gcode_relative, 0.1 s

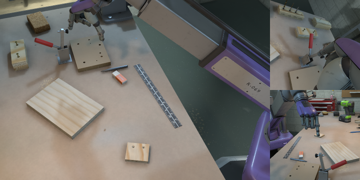R 736 108 182, 0 0 -100, 100 0 0, 65, tips 15 -10 122, 16 103 119, 6 37 89, -9 33 84, -20 34 77. Camera 248 736 761, 30 -61 -74, -89 -45 0

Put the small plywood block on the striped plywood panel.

G91 G1 X0.0 Y0.0 Z0.0 A0.0 B0.0 C0.0 S65.2
M100 (ring) -0.6 -0.2 -1.1
